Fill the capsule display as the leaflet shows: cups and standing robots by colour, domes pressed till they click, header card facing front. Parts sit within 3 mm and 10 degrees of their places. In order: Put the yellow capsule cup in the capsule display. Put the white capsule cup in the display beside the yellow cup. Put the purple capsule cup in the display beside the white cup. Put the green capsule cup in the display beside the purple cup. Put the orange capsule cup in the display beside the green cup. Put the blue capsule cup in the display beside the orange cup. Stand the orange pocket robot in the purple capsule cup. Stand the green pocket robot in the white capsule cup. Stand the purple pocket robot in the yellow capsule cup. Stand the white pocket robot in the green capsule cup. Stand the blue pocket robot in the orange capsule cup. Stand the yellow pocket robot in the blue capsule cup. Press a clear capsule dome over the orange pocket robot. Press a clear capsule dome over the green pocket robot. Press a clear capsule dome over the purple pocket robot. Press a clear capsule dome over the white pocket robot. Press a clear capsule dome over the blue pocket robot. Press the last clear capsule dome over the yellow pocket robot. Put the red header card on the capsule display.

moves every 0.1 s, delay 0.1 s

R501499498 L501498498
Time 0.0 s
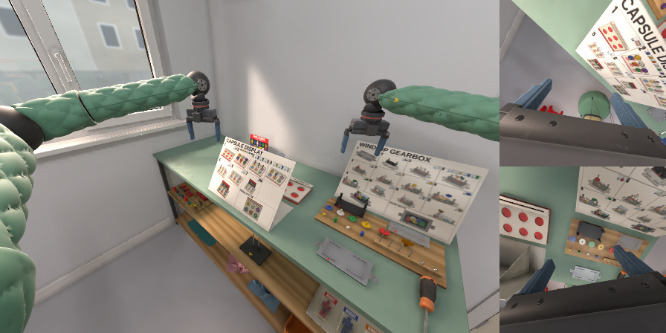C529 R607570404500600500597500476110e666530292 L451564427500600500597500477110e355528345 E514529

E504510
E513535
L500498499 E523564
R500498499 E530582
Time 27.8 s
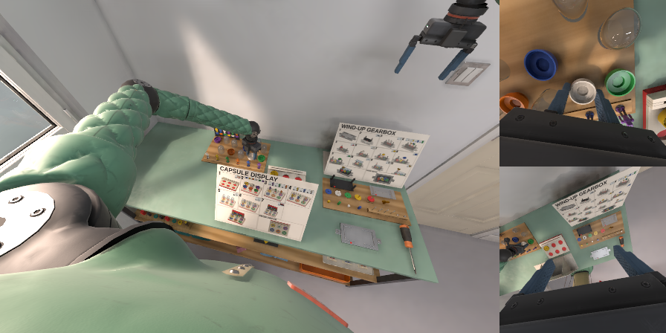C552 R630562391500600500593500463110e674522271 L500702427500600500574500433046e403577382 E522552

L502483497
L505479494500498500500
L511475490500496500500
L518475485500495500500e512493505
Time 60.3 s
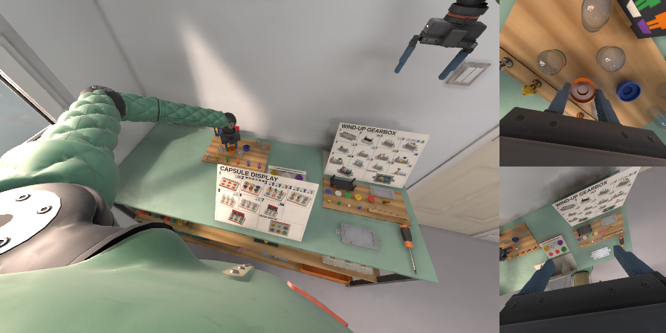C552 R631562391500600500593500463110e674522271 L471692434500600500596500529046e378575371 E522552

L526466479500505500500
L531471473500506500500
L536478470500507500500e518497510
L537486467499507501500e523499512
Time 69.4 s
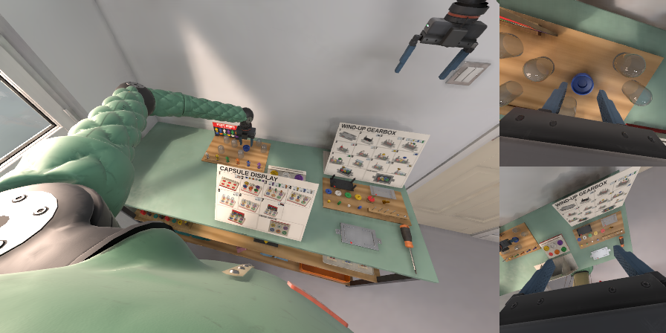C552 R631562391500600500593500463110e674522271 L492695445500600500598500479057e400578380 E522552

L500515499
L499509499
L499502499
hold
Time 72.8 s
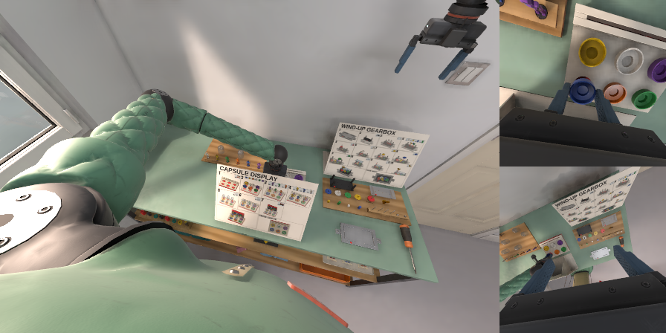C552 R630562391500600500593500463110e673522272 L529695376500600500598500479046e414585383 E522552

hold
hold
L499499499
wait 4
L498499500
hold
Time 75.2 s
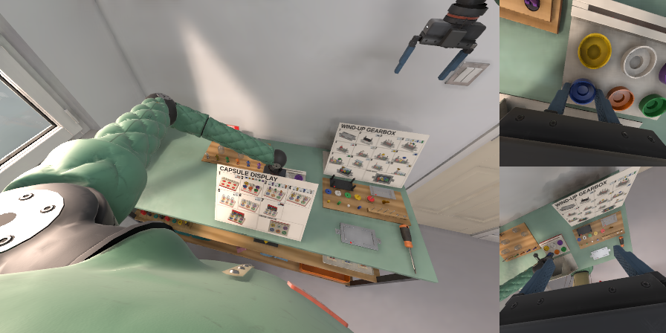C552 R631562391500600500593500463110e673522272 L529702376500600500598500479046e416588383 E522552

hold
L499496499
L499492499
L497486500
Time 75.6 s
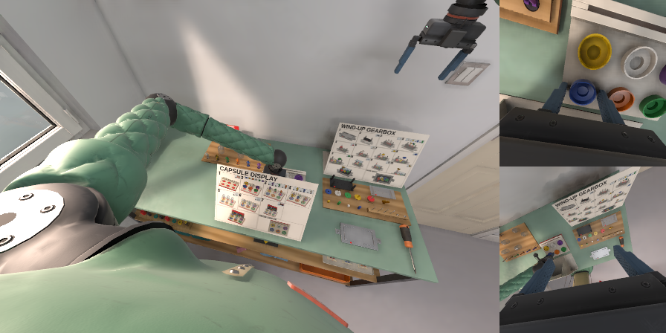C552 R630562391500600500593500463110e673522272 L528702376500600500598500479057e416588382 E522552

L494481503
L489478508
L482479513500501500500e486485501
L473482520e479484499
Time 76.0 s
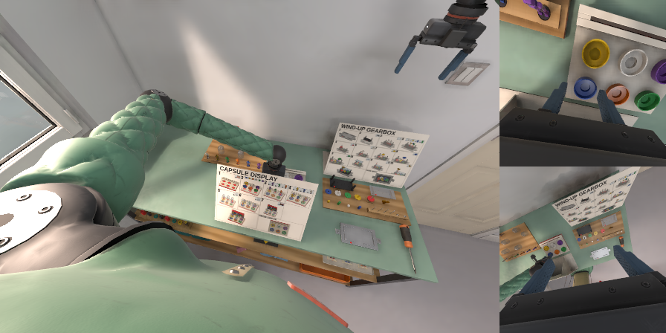C552 R630562391500600500593500463110e673522272 L526695377500600500598500479057e412585383 E522552

L466486526e473487496
L459492530500501500480e470491493
L457496533e470491492
L456498535e473491492
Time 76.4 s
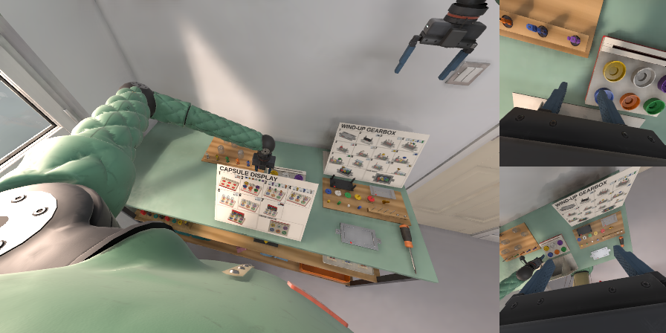C552 R631562391500600500593500463110e674522272 L511689390500600500597500477039e395576380 E522552

L456499534e476492492
L456499534500501500500e477495491
L460498532e481496492
L464498528e486496494
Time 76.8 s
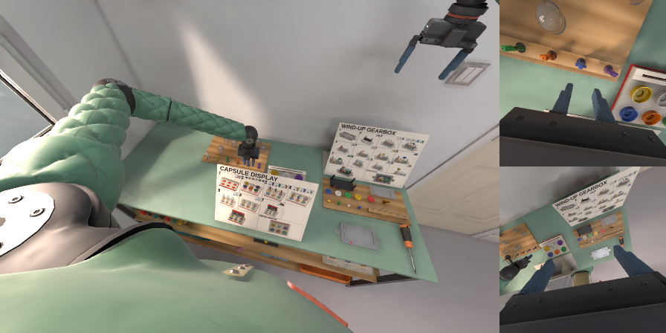C552 R631562391500600500593500463110e674522272 L495689403500600500597500476037e386573376 E522552

L470498523
L479498516
L487498510
L493498505501501501500
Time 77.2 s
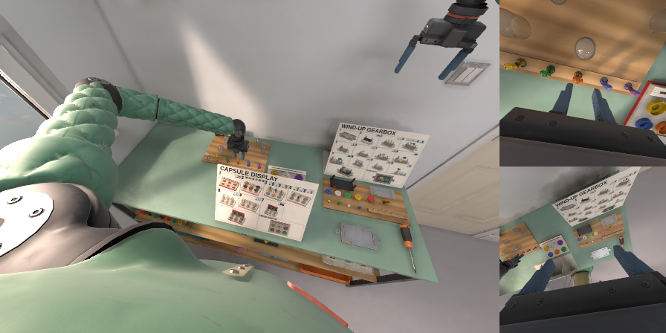C552 R631562391500600500593500463110e674522272 L482689413501600499597499476037e378571372 E522552

L497498501
hold
hold
hold
hold
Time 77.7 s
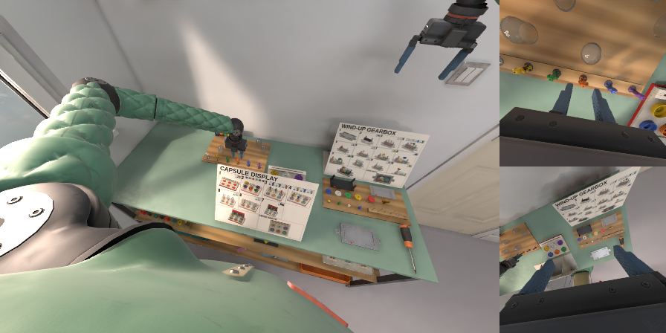C552 R631562391500600500593500463110e674522272 L480689415500600500597500475037e377571372 E522552

hold
hold
L501498499
L502498499
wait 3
L499502498500499500500
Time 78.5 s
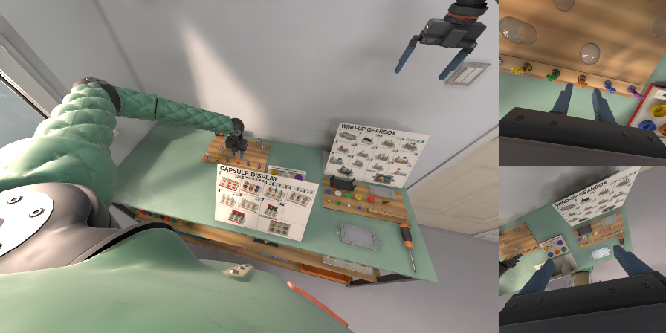C552 R631562391500600500593500463110e674522272 L480689415500600500597500475037e378571372 E522552

L499506498500498500500
L500511499500498500500
L501514499
L500516499
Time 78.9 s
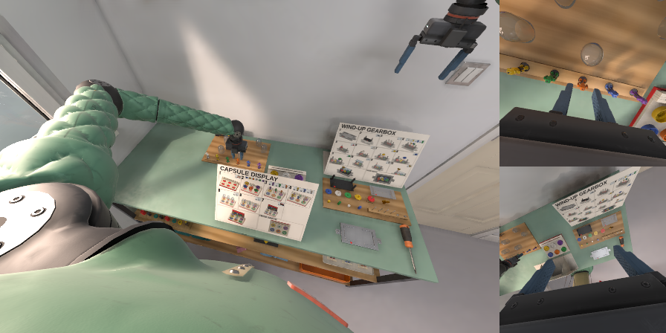C552 R631562391500600500593500463110e674522272 L480692415500600500597500478037e379572372 E522552

L499516499e512510504
L500512499e513508505
L501507498e511507504
Le509507503
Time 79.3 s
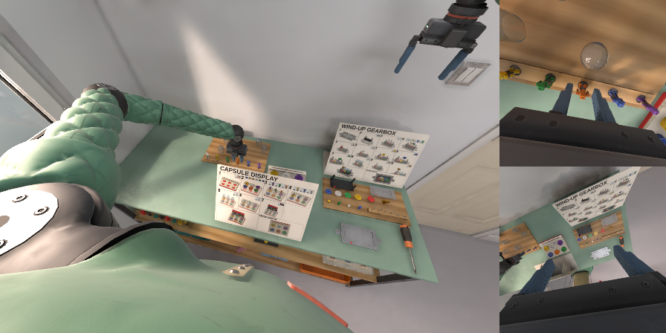C552 R631562391500600500593500463110e674522272 L480699415500600500597500478037e381575373 E522552

L500499499
hold
L500499499500500500478
hold
hold
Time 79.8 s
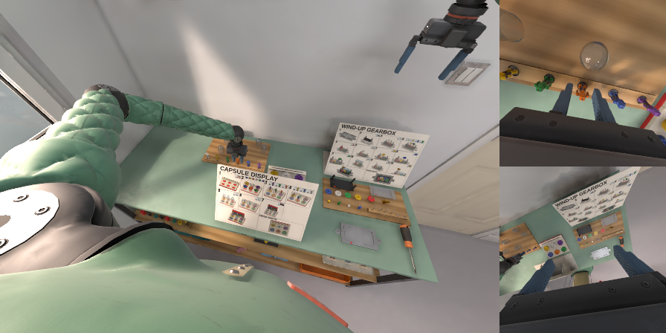C552 R631562391500600500593500463110e674522272 L480700415500600500597500478037e381576373 E522552

hold
hold
hold
hold
L500498499500500500490
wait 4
L500494498
L500487498
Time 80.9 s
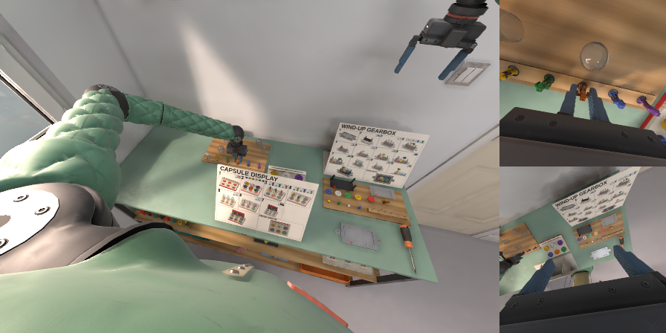C552 R631562391500600500593500463110e674522272 L480700415500600500597500478022e381576373 E522552

L500477499
L503470498e501489503
L509466496e504487505
L516468493500500500500e510491507
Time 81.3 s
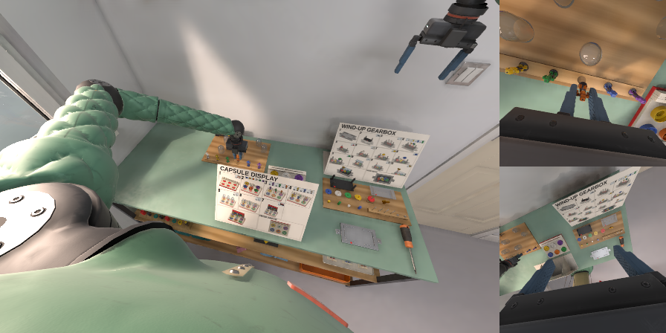C552 R631562391500600500593500463110e674522272 L482688414500600500597500478022e379570372 E522552

L527475489e520496511
L537485485e528501514
L546493483e538508517
L551499482e545511518
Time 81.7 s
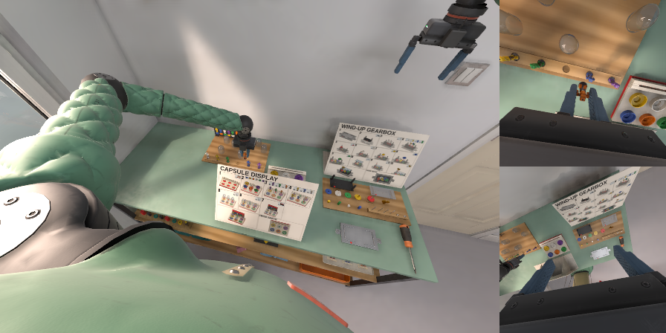C552 R631562391500600500593500463110e674522272 L494681410500600500597500478022e383569376 E522552

L553502480e548513517
L553502480e549513515
L553503480e550515513
L552503480e553513512
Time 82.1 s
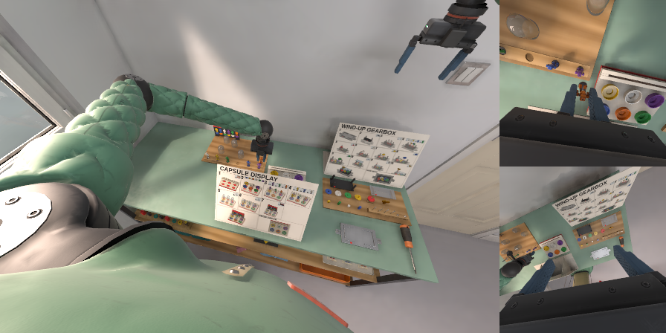C552 R630562391500600500593500463110e674522271 L516683402500600500597500478022e400573382 E522552

L552503479
L552503480
L553504480500499499500e555516505
L553503481e555514503
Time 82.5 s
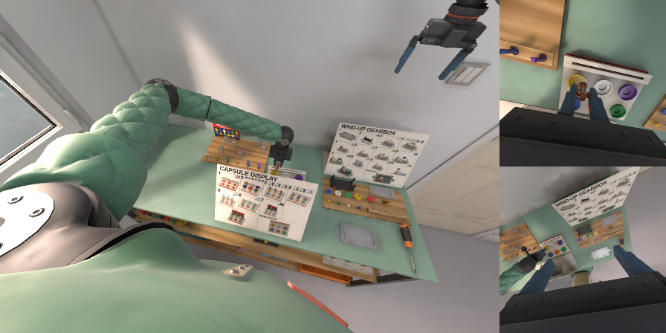C552 R630562391500600500593500463110e673522272 L539685394500600500598500478022e420577386 E522552

L549503483e552512501
L545506482
L537507485
L526507489
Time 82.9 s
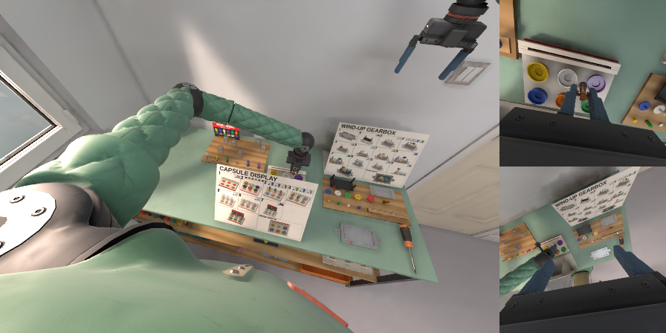C552 R630562391500600500593500463110e673522271 L560687387500600500598500479022e440582387 E522552

L515506494
L508505496
hold
L499500499
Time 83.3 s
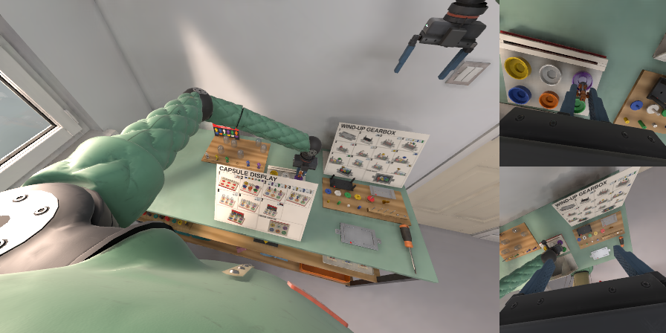C552 R630562391500600500593500463110e673522272 L566690384500600500598500478022e448585386 E522552

hold
L499499499
hold
hold
hold
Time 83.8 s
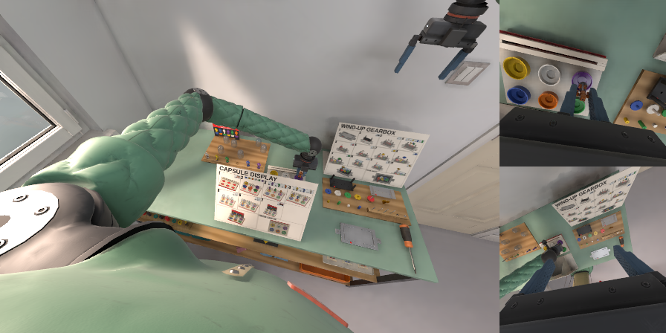C552 R630562391500600500593500463110e673522272 L566690384500600500598499478022e449586386 E522552

hold
hold
L498499500
L497499500
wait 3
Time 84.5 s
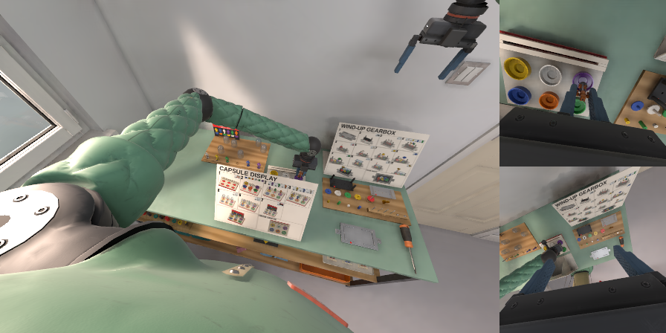C552 R630562391500600500593500463110e673522272 L566691385501600500598499478022e448586386 E522552

L499499499
L499501500
L499503500
L499505499
L499507499
L499509499e511505498
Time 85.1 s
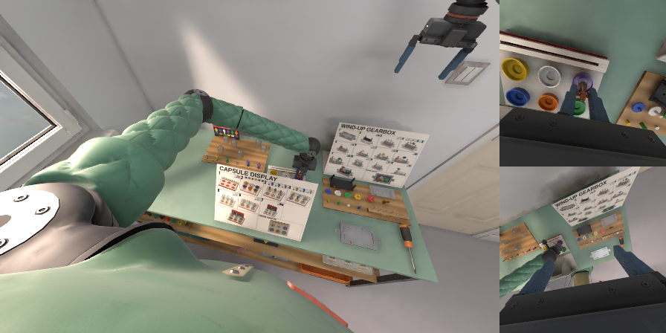C552 R630562391500600500593500463110e673522272 L566692385500600500598499479022e449587385 E522552

L499508499e511505498
L499506500501500500500e509508497
L498504500
L499502500
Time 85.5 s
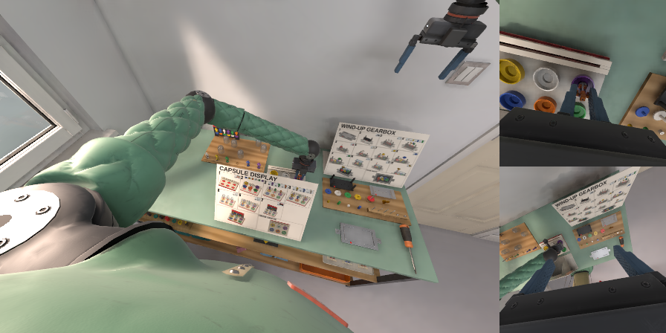C552 R630562391500600500593500463110e673522272 L566696385500600500598500478022e450588385 E522552

L499500499
hold
hold
hold
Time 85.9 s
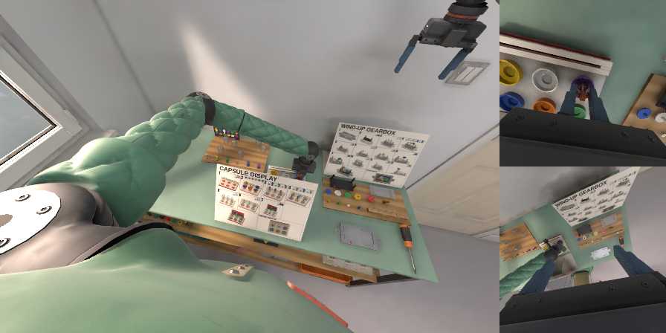C552 R630562391500600500593500463110e673522272 L566697385500600501598500478022e450589385 E522552

L499499500500500500515
hold
hold
hold
L498495499
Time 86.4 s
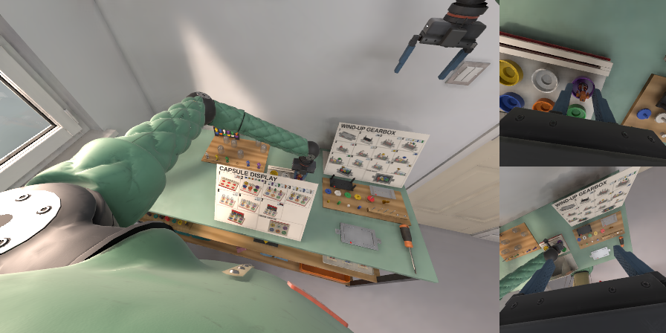C552 R630562391500600500593500463110e673522272 L566697385500600501598500478037e450589385 E522552

L498491499
L498483499
L498474499
L494468501
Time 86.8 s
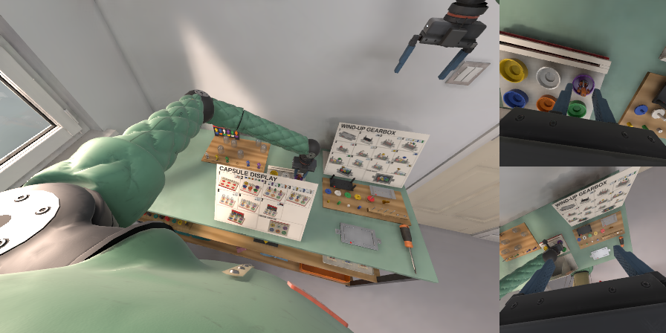C552 R630562391500600500593500463110e673522272 L566693385500600501598500479037e449587385 E522552

L487467504e490483505
L476471507
L467480510
L457491513
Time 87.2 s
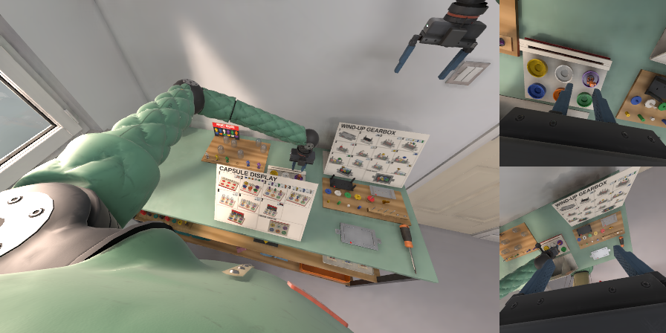C552 R630562391500600500593500463110e673522272 L559680387500600501598500478037e442579388 E522552

L449499516e461497498
L446504517e461495497
L445504518
L446504516499501500500
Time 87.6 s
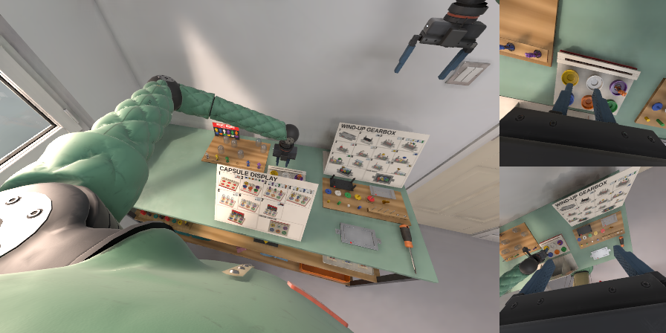C552 R630562391500600500593500463110e673522271 L535681395500600501598500478037e418575386 E522552

L445505517e462498492
L444505518
L445505518
L446505517e467498489
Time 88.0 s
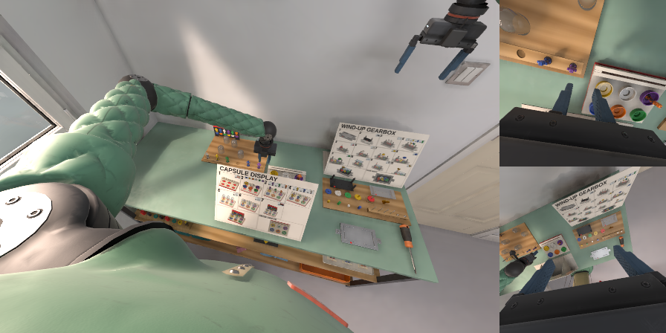C552 R630562391500600500593500463110e674522271 L515683402501600500597499478037e403573383 E522552

L445505517500501501500
L446504517
L445505517
L447504517e473498487
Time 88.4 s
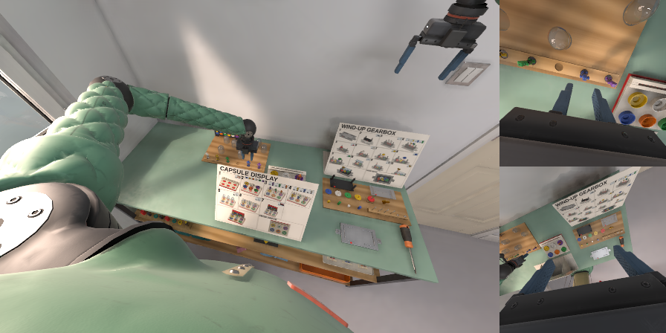C552 R631562391500600500593500463110e674522271 L492686409500600500597500477037e386571376 E522552

L447504517e474495487
L455503515501501500500e480497489
L460503512e485500491
L472502508e492500495
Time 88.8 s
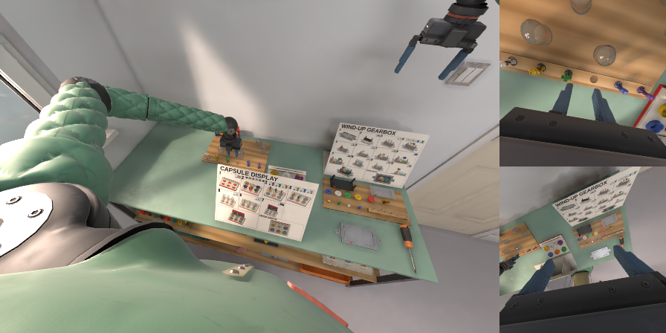C552 R631562391500600500593500463110e674522272 L471688417500600500597500476037e373569369 E522552

L481501505
L491499502
hold
L500498499500500500500
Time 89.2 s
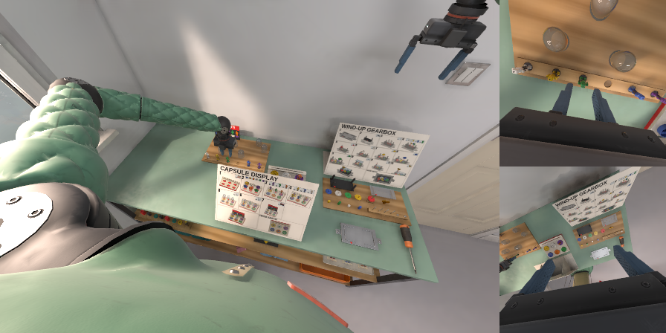C552 R631562391500600500593500463110e674522272 L464689419500600500597500476037e368568366 E522552

hold
hold
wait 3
L502498498
L503498498
